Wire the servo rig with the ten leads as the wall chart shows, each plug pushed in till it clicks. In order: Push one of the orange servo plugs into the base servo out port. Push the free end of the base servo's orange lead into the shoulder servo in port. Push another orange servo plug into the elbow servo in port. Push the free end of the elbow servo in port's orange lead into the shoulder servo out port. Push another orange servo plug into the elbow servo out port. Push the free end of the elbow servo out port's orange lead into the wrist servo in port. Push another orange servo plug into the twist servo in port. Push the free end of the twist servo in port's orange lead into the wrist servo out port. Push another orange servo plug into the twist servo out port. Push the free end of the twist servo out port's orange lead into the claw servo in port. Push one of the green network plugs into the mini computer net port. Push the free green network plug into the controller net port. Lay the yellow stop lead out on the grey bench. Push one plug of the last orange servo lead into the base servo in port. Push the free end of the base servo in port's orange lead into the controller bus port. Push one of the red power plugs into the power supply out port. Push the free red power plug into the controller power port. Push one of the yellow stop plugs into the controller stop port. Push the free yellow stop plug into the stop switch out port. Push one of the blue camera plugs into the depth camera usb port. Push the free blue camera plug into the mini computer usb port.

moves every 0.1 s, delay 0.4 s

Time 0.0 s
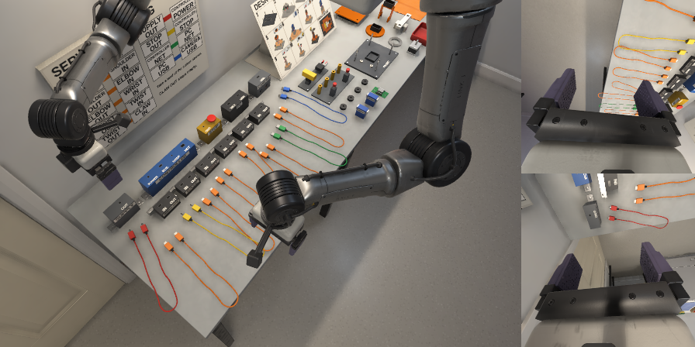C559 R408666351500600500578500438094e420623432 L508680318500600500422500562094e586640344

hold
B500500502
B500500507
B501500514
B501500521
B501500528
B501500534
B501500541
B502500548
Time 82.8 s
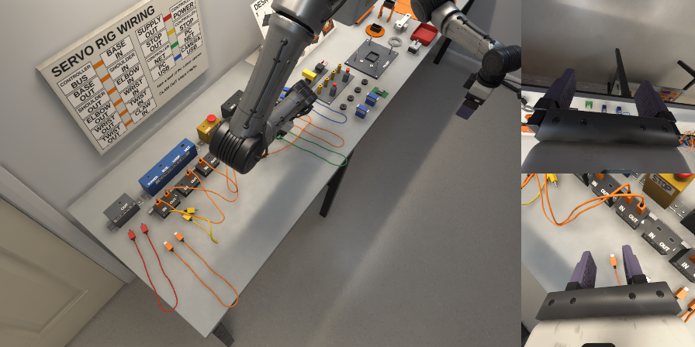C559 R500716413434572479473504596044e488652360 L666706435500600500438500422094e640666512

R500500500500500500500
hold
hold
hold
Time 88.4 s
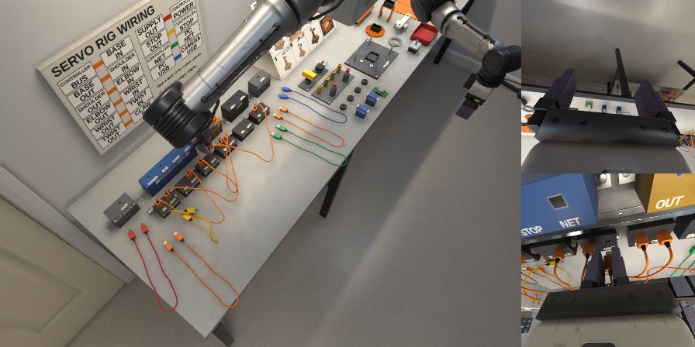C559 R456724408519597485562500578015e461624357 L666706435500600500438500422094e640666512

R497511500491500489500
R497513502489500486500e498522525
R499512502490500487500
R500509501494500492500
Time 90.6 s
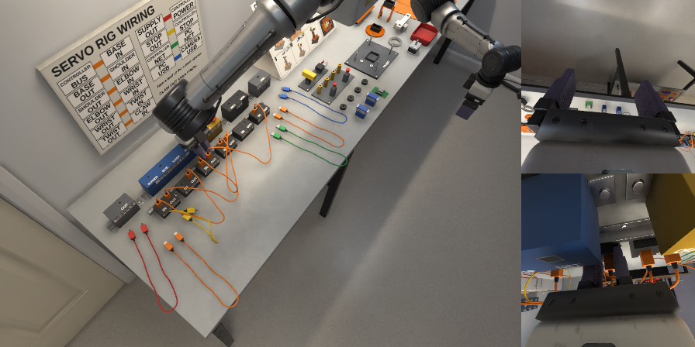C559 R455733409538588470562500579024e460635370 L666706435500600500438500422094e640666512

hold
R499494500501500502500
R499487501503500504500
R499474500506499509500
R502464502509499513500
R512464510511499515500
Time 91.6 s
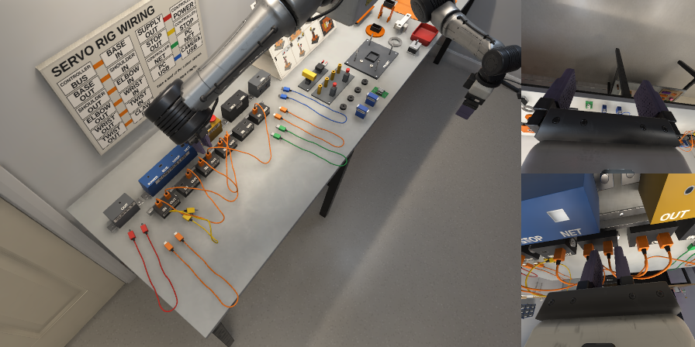C559 R455723409527594478561501579022e459626361 L666706435500600500438500422094e640666512

R537494532511498515500e512522504
R537497532510499515500
R538499531510499515500
R538500531511499515500
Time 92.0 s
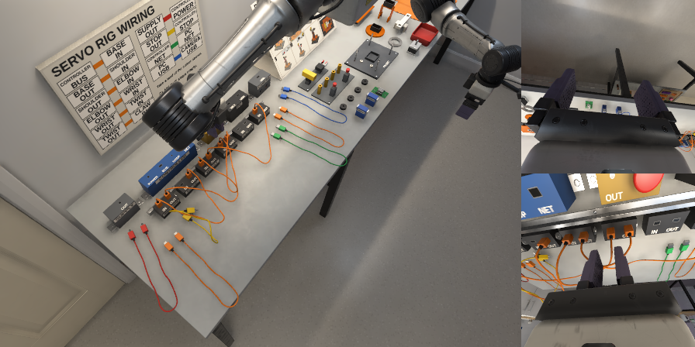C559 R467714419506600494560502580022e462623354 L666706435500600500438500422094e640666512

R537501531511499515500
R537503531511499516500e532541516
R537505530511499516500
R537507529511499515500
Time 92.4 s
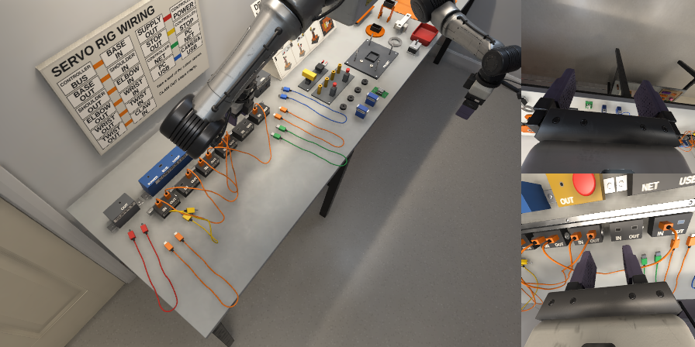C559 R482712432484598509557502582044e467634357 L666706435500600500438500422094e640666512

R536508529510499516500
R533512527510498516500
R530514523510499515500
R520513514509500513500
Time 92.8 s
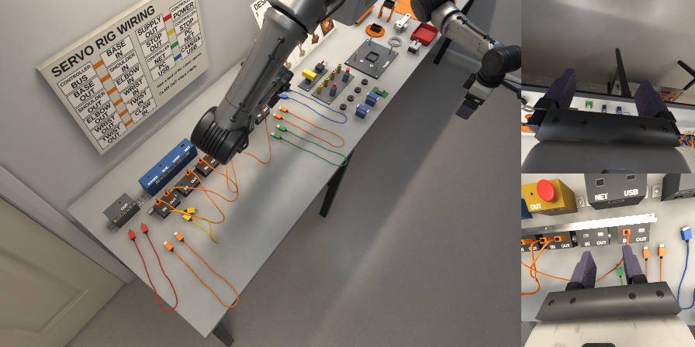C559 R498714445463590523556501583044e480650364 L666706435500600500438500422094e640666512

R510510506507500510500
R503506501504500506500
R501502500502500502500
hold
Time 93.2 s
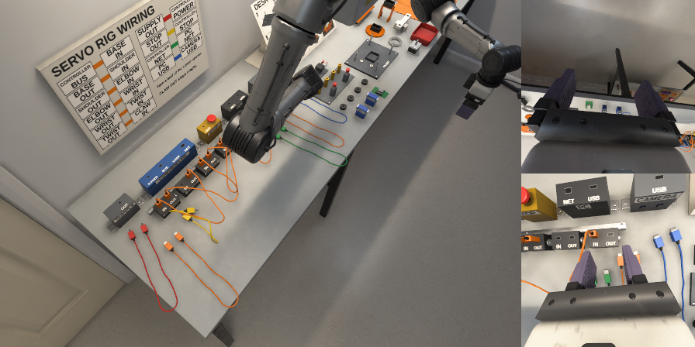C559 R512718456444575535554501584044e495663374 L667706435500600500438500422094e640666512

hold
hold
hold
R500508500503500506481e508503500
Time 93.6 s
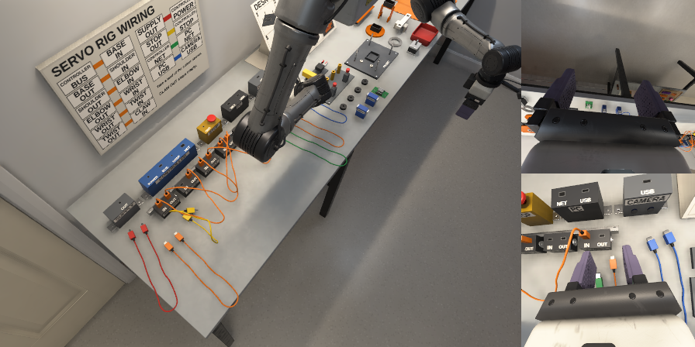C559 R515721458437567540553500584044e499665376 L666706435500600500438500422094e640666512

R500516499507500511500
R502524499509501514500
R502528499509501513500
R501530499505500508500
R501527499502500503500
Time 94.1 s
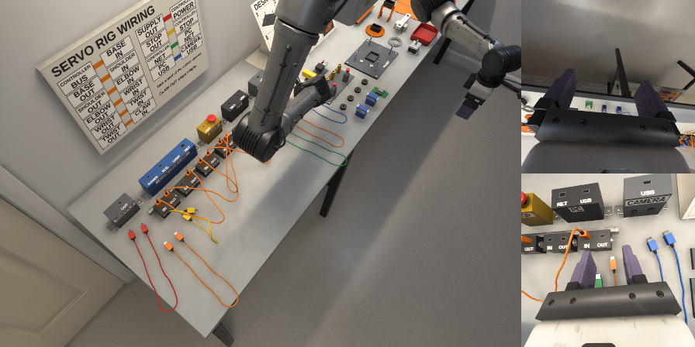C559 R514722458435564541553500584044e500666376 L666706435500600500438500422094e640666512

R501520500
R500513500
hold
R500502500
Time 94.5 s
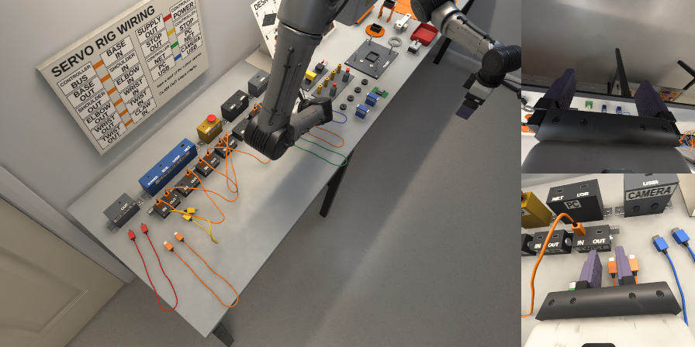C559 R515733457426547547554500584025e506669380 L666706435500600500438500422094e640666512

hold
R500500500499500500475
hold
hold
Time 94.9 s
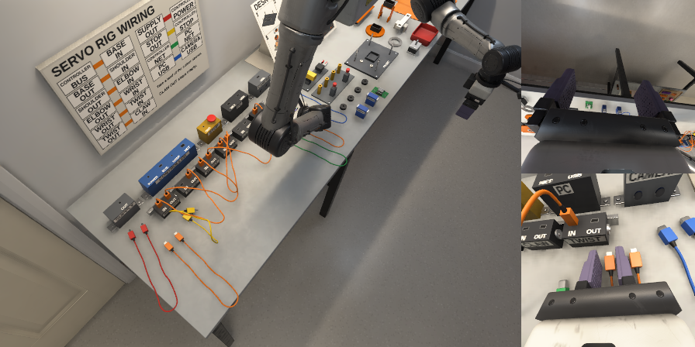C559 R515739457426547548554500584025e508670383 L666706435500600500438500422094e640666512

hold
hold
hold
hold
hold
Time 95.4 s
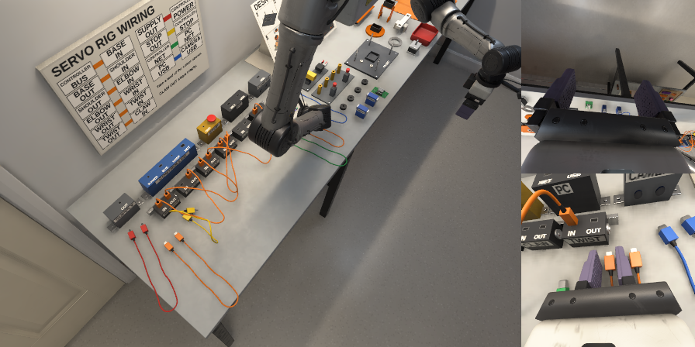C559 R515739457426547547554501584022e508670383 L666706435500600500438500422094e640666512

R500497500499500498500
R499492500497500495500
R498485501494500491500
R497480501491501488500
R498475502490502486500
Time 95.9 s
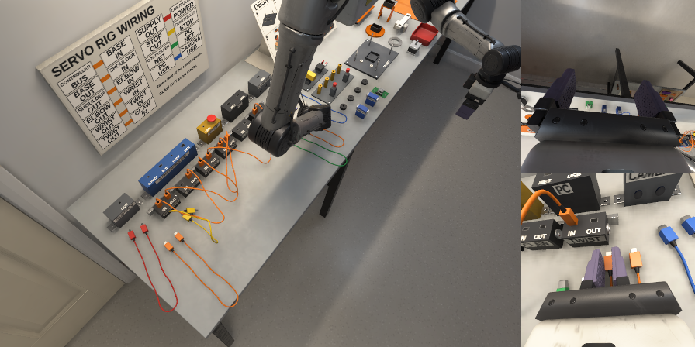C559 R515739457426547547554500584015e508670383 L666706435500600500438500422094e640666512

R498472502490502485500
R498471502490501484500
R498471502489501485500
R498472502489501485500e486494498
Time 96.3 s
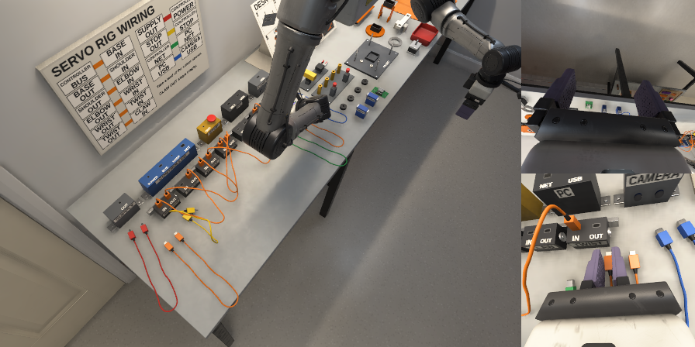C559 R515734457432560543554501584015e503668379 L666706435500600500438500422094e640666512

R498473502489501485500
R494474502490500485500
R490475504490500485500
R483480506489501485500
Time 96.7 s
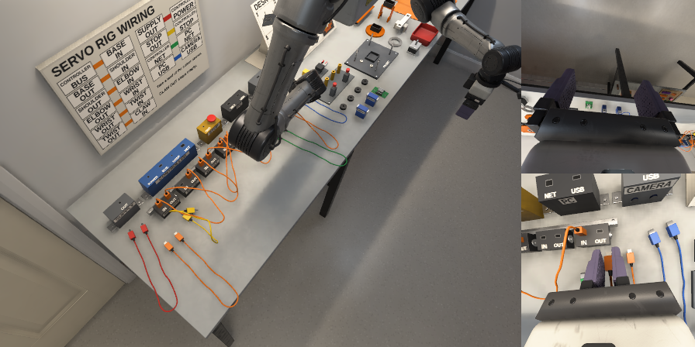C559 R514720458451581532557502582015e494663376 L666706435500600500438500422094e640666512

R478488508489501485500
R475500509489501485500
R476511508489501484500e484495513
R481521507489501484500e490498513
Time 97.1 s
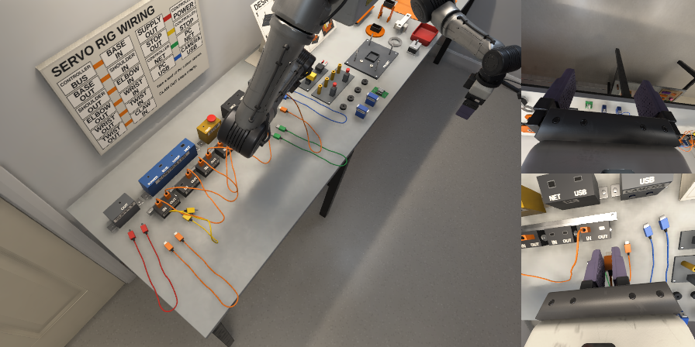C559 R512711459468592521558501582015e489662377 L666706435500600500438500422094e640666512

R488527505490501484500e495501515
R494530502490501485500e498502516
R498528500490501485500e500504516
R500521500491501487500
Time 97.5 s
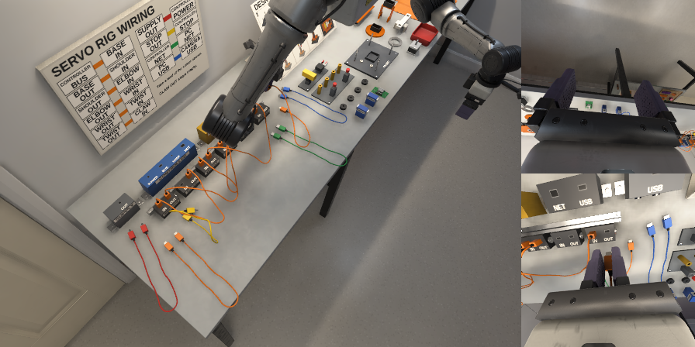C559 R502710462489599506560502580015e480659383 L666706435500600500438500422094e640666512

R500513500493501490500
R500506500496500495500
hold
R501500500500500500500
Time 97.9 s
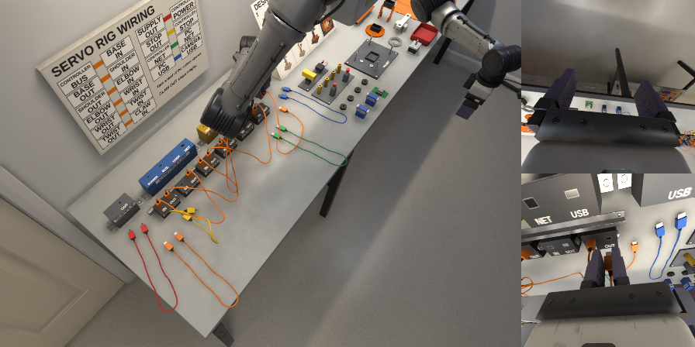C559 R499721463511599491561501579015e479659389 L666706435500600500438500422094e640666512

hold
hold
hold
hold
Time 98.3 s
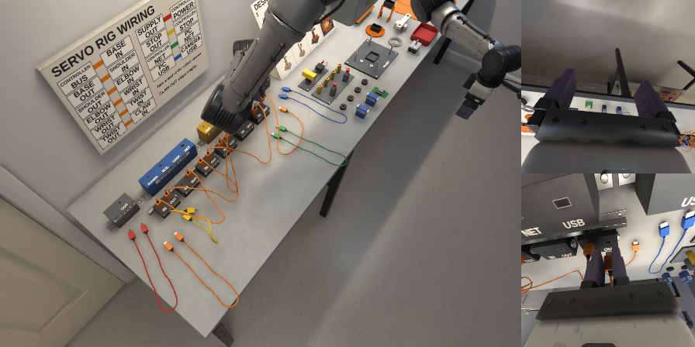C559 R499725464520597484561500579015e479660393 L666706435500600500438500422094e640666512

R499505500496500495500
R498510501492500489500
R497512503490500486500
R498511502490500488500
R499509500494500492500
R500507500498500497500
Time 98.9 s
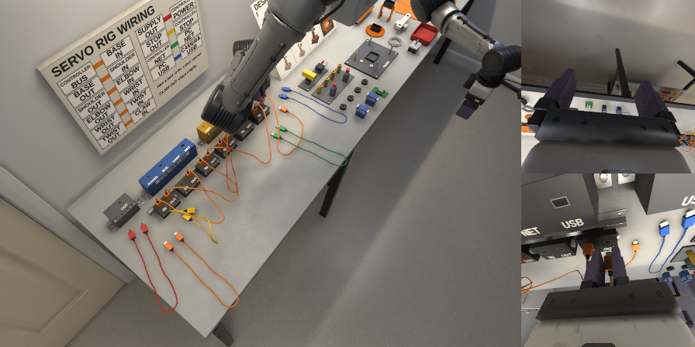C559 R499726463522596482562500579015e478660393 L666706435500600500438500422094e640666512

R500506499e505503502
R500505500
R500506500
R500506500
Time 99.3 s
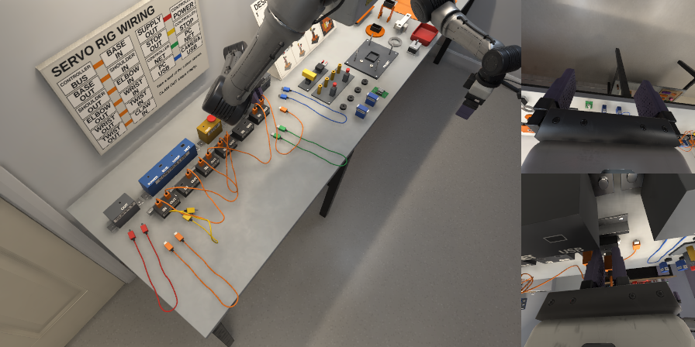C559 R498730464538588471562500579015e479661401 L666706435500600500438500422094e640666512

R500507500
R500508500
hold
R500505500
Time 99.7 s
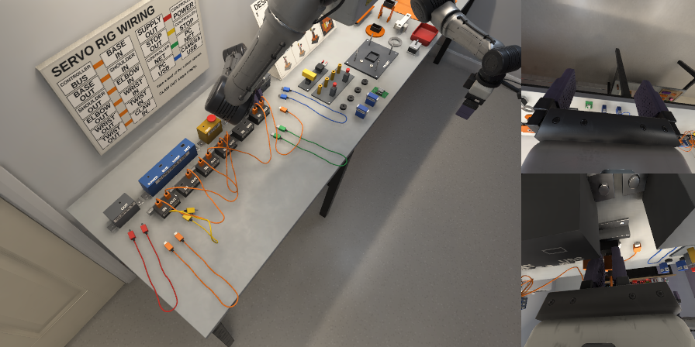C559 R498732464538587470562500579015e480662402 L666706435500600500438500422094e640666512

hold
hold
R500503500501500501514
R500501500501500501507
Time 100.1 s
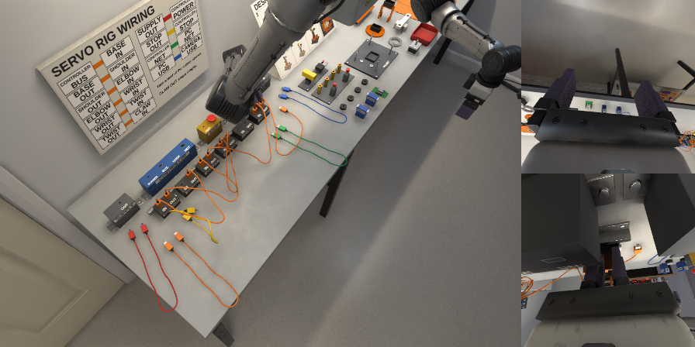C559 R498734464539587469562500579015e480662403 L666706435500600500438500422094e640666512

hold
R500500500
hold
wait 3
R500497500501500502500
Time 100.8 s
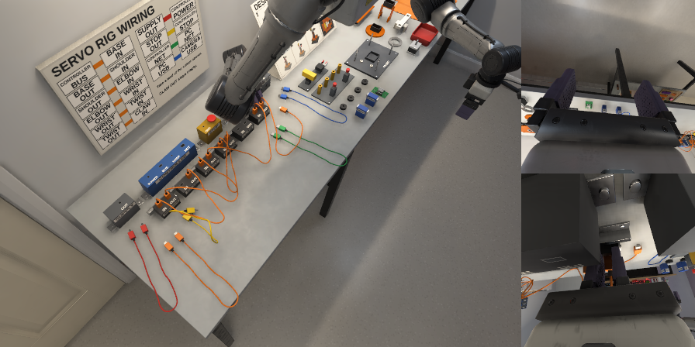C559 R498734464538587470562500579015e480662403 L666706435500600500438500422094e640666512

R500494500503499505500
R500488500506499510500
R499483500509499513500
R499478500511499515500e497495477
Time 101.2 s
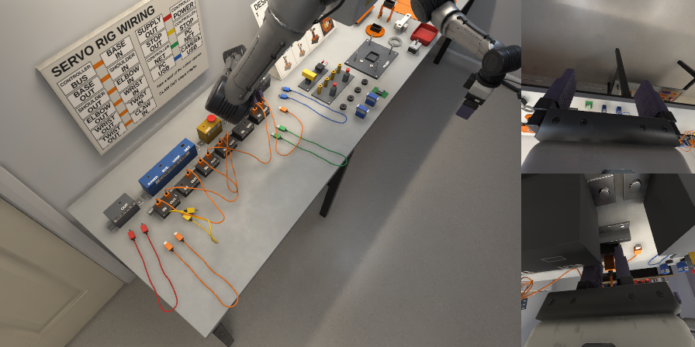C559 R498733464538588470562500579022e480662402 L666706435500600500438500422094e640666512

R499476500511499516500e499496478
R501476500511499516500e500496481
R503476501511499516522e500497484
R507478501511499515500e503499486
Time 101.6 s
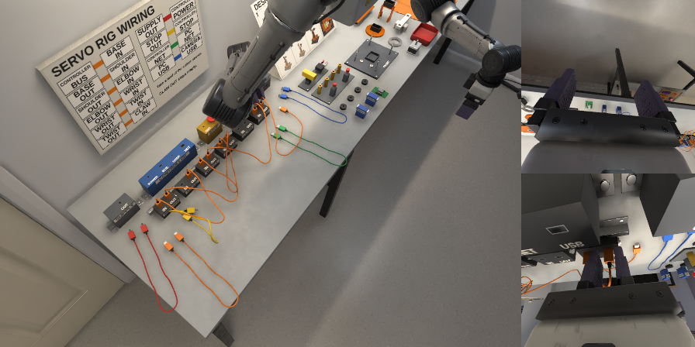C559 R498729464527594478561501579022e478661397 L666706435500600500438500422094e640666512

R512480501511499515500e507502489
R516484502510499515500e511504492
R519488502510499516500e515507495
R521492503511499516500e518509496
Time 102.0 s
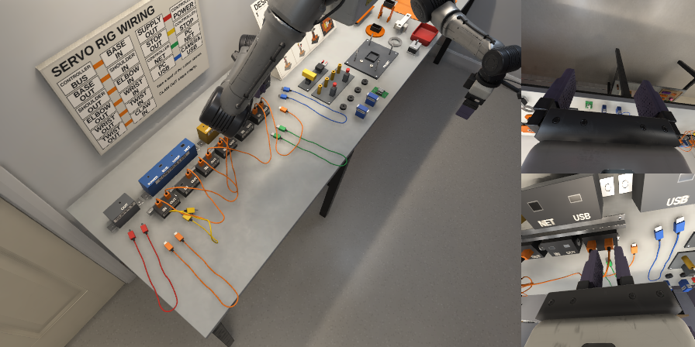C559 R498719465505600494559502580022e478659389 L666706435500600500438500422094e640666512

R522496502511499516500
R522499502511499516500
R521502502511499516500
R520507501511499516500
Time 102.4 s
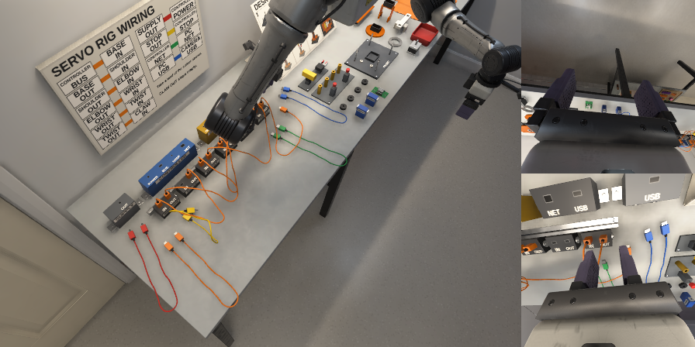C559 R504711465483598510558502582040e482660385 L666706435500600500438500422094e640666512

R518510501511499515500
R514513500511499515500
R510513500511499515500
R506510499509499514500
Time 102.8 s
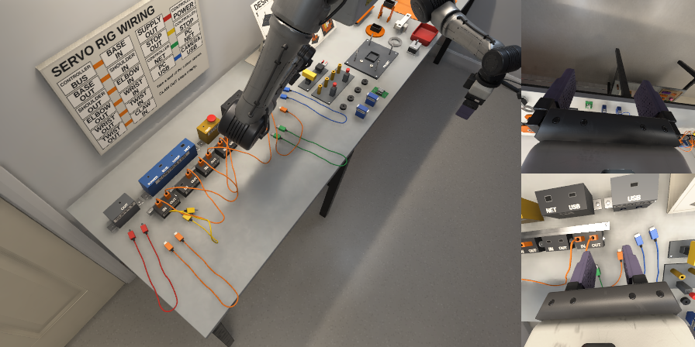C559 R513711466461589524556502583044e490665384 L666706435500600500438500422094e640666512

R504506499507499511500e512504499
R501503500504500506500e508502498
R500501500
hold
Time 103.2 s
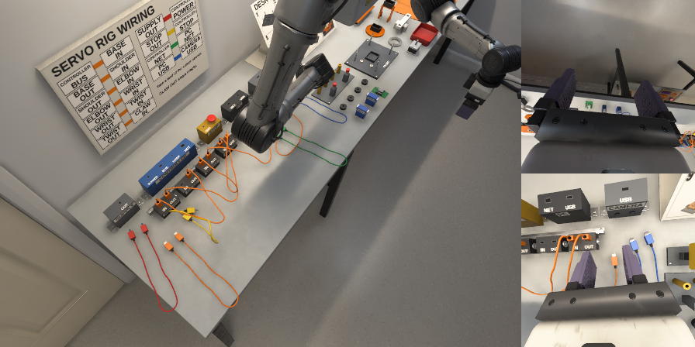C559 R519716466443573537554500584044e498668384 L666706435500600500438500422094e640666512

hold
hold
R500509499504500506481
R500519499507500511500
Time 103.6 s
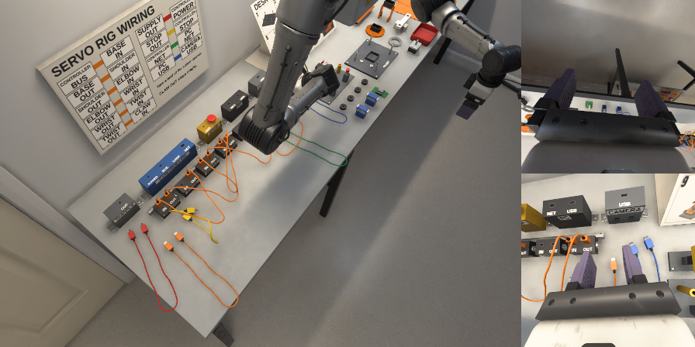C559 R520717466435564541554500584044e502669384 L666706435500600500438500422094e640666512

R502531499509501514500
R502536500509502513500
R501536499505501508500
R500531499502500503500
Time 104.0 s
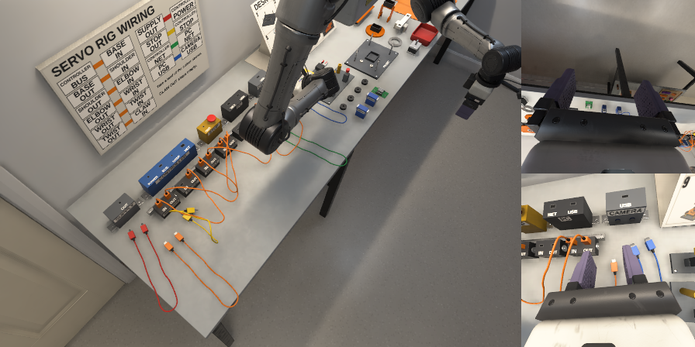C559 R520720466432559543554500584044e502669384 L666706435500600500438500422094e640666512

R500522500500500500500
R500514500
hold
R500502500
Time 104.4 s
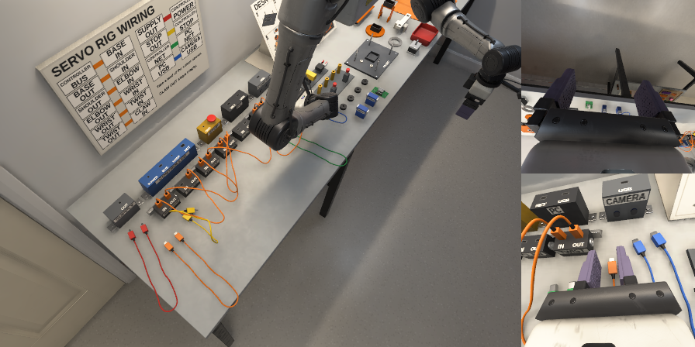C559 R521734465425544549555500584025e508672389 L666706435500600500438500422094e640666512

hold
R500500500500500500475
hold
hold
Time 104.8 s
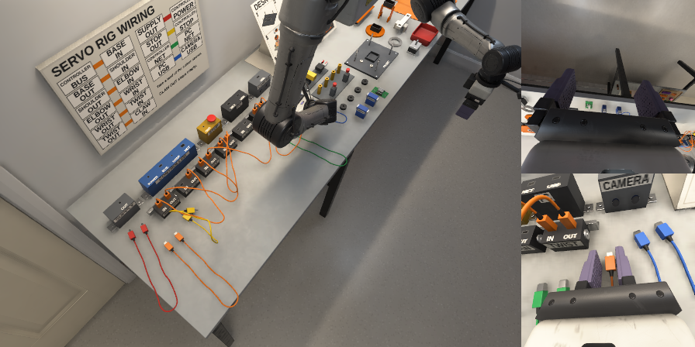C559 R521739465425544549555500583025e511673392 L666706435500600500438500422094e640666512

hold
hold
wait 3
R500495500499500498500
R499489500497500496500
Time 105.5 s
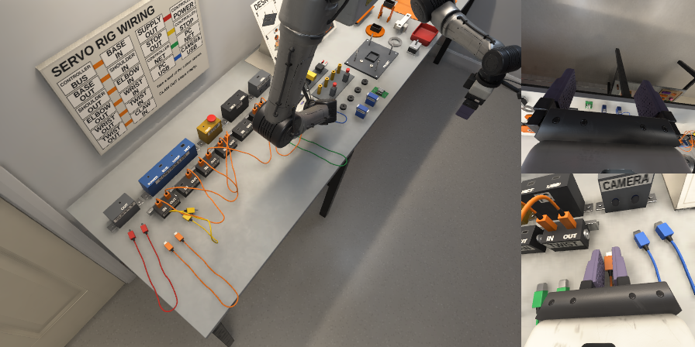C559 R521739465425544549555500583015e511673392 L666706435500600500438500422094e640666512

R498478501494501491500
R498468502491501487500
R497461502489501485500
R497458501489501485500
R495458499490501485500
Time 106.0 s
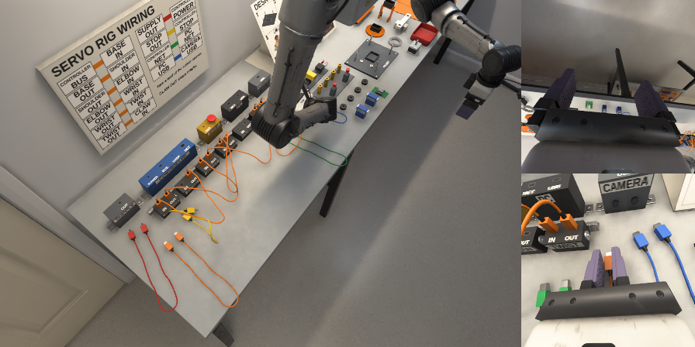C559 R521737465426547549555500583015e509672390 L666706435500600500438500422094e640666512

R491460496490501486500
R481468489489501486500e476487486
R471478482489501485500e471481481
R464488476489500485500
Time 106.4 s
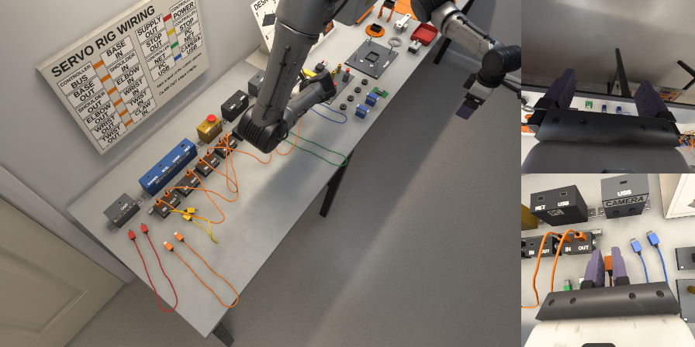C559 R520722466439568541557501582015e500668384 L666706435500600500438500422094e640666512

R462493475489500485500
R462498474489501485500
R462502474490501485500
R463506473490501485500e473468481
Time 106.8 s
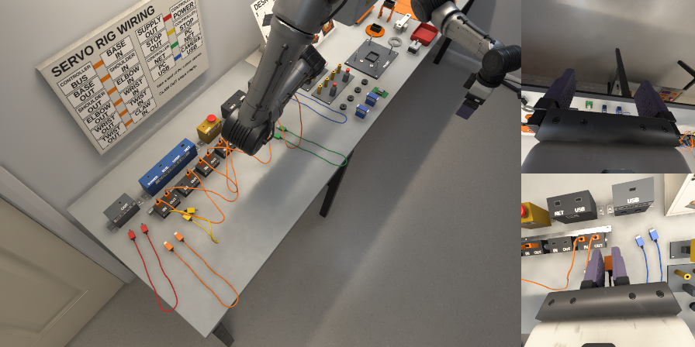C559 R513708462456584530558501581015e490663379 L667706435500600500438500422094e640666512

R464509474489501484500e478471484
R465515475489501484500
R467521477489501485500
R477529483489501485500
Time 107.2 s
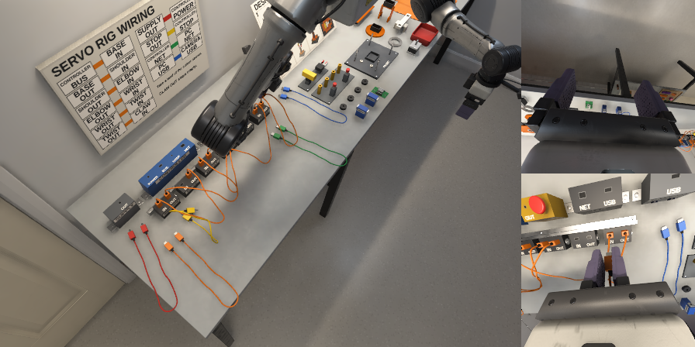C559 R495707450478596515559501580015e472646368 L666706435500600500438500422094e640666512

R488533490489500485500
R497528497491500487500
R500518500493501490500e502510514
R500509499496501494500
